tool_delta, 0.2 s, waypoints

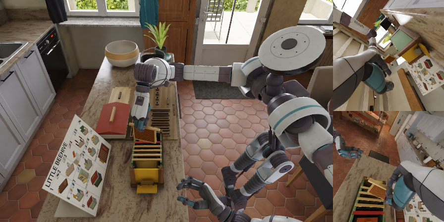R -95 717 696, 1 100 0, -30 1 -95, 0, tips 24 42 133, 27 69 136, 9 55 79. L 76 834 440, -97 -24 -1, -1 7 -100, 26, tips 21 -35 153, 29 -81 154, 6 -81 155. Base. Camera 1986, 1 66 75, 100 -2 0

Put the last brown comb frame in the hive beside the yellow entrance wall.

R516536501499500484501t501506497i501495497m500500500 L500500500500500500501t500501501i500501500m500500500 B500500500
